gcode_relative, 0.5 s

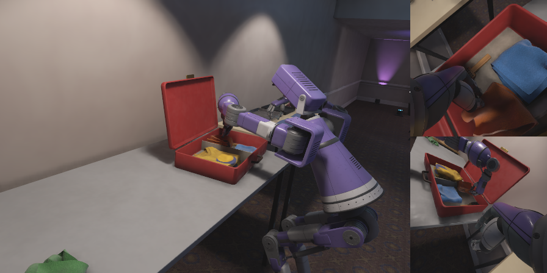R 470 -333 182, 5 7 -100, 57 81 9, 30, tips 15 25 124, 21 69 125, 4 69 125, -13 69 122. L 594 21 82, -10 56 -82, -15 80 57, 1, tips 13 -34 124, 22 -50 126, 4 -49 126, -13 -47 122. Base. Camera -377 1328 604, 62 -72 -31, -74 -67 9

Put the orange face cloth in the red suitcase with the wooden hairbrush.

T1 G91 G1 X0.0 Y0.0 Z0.0 A0.0 B0.0 C0.0 S29.7
T2 G91 G1 X4.6 Y-21.2 Z-16.4 A-5.7 B-1.1 C0.0 S0.0
